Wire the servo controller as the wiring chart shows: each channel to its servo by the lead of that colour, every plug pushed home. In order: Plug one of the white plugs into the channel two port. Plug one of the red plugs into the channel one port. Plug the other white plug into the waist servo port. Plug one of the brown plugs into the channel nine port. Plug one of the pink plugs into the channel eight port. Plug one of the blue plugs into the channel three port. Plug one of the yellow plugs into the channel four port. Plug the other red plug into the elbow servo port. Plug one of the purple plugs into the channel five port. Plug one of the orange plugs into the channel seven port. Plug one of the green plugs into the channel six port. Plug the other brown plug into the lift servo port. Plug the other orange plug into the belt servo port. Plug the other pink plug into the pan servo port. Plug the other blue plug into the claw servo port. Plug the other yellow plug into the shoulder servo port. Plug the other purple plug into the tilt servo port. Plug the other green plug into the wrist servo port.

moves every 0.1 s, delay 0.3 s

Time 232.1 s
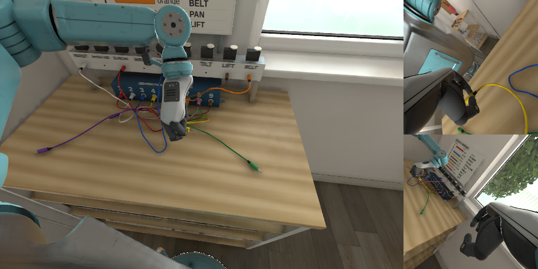C553 R602548276484596524473473592010t517529606i518565607m506544574e627532175 L485584320521598507503492600000t517465606i519444608m507455563e412527316

L451497534501470504500e471502478
L451500534501470504500e475504479
L450502535501469504500
L450502535500469503500
L450503535500470503500t500490495i502510494
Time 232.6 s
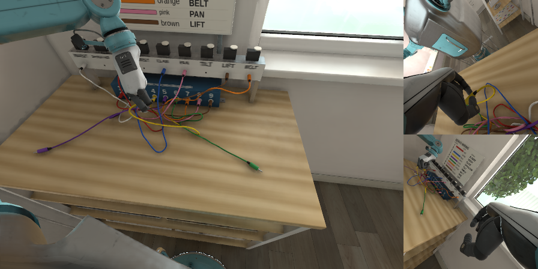C553 R602548276484596523473473592010t517529606i518565607m506544574e627532175 L458579337508598517449489586000t518465606i519444608m507455563e393529303

L450503535500470504500t501488494i503511493
L451502535499470504500
L452502535499470504500
L460504535500475503500e506495507
L470505534500481502500e514495514
